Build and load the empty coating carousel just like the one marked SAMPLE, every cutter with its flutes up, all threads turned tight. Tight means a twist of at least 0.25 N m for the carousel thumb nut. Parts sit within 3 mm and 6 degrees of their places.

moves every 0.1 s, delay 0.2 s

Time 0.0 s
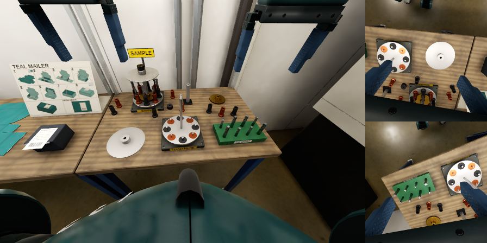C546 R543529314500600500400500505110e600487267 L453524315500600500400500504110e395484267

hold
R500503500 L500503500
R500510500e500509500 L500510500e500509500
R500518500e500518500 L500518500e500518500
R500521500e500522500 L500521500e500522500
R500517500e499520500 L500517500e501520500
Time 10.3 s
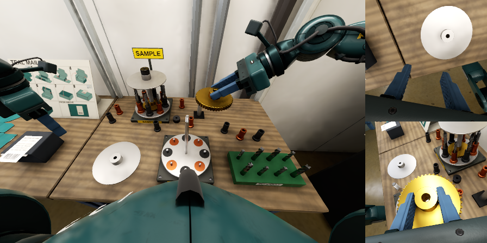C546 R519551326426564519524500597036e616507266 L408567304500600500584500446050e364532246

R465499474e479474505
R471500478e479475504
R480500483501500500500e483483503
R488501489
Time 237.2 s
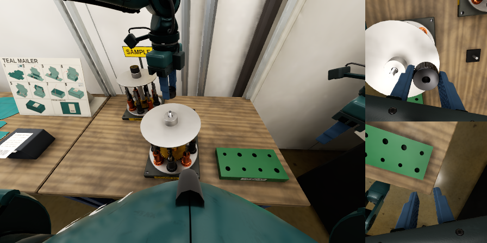C546 R593567296500600500589500546025e632534235 L487556329500600500526500597040e424487290

L502500479500465500500
L501501479499465501500
L501503479499472501500e516477475
L502504483500480500500e526472467
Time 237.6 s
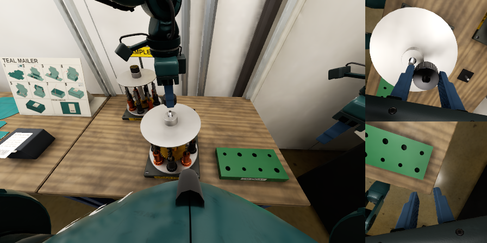C546 R593567296500600500589500546025e632533235 L488556319499600500473500596040e425479283

L501502491500489500500e519482477
L500500497
hold
hold
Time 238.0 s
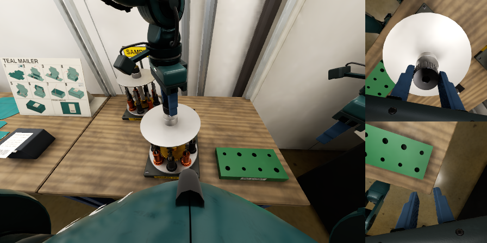C546 R593567296500600500589500546025e632533235 L488557315499600500455499589040e433472274

hold
hold
L500501501
L500503500
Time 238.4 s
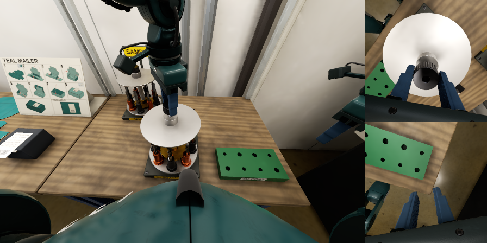C546 R593567296500600500589499546025e632533235 L488557315499600500455500590040e433472274

L500504500
L500504500
L500499500
hold
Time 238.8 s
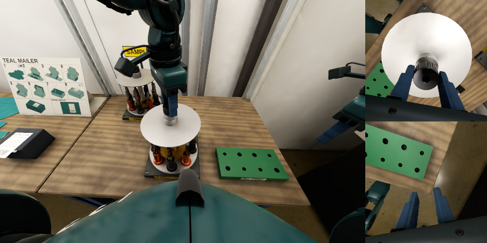C546 R593567296500600500589499546025e632533235 L488559315499600500455500590040e433472275

hold
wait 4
L500501499
L500502500
L500503500
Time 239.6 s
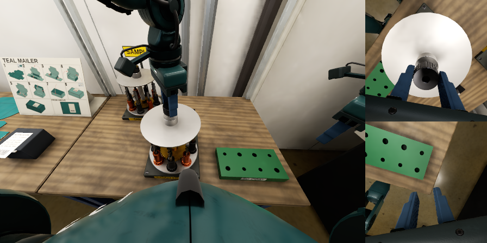C546 R593567296500600500589500546025e632533235 L488558315499600500455500590040e433472274

hold
L500501500
L500502499
L500503500
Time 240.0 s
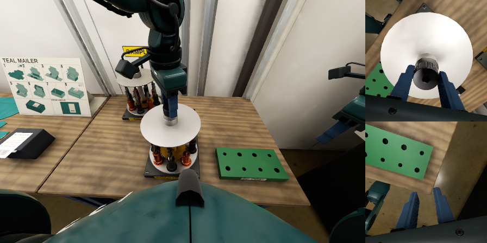C546 R593567296500600500589500546025e632533235 L488559315499600500455500590040e433472275

L500502500
L500502500
L500502500
L501502499
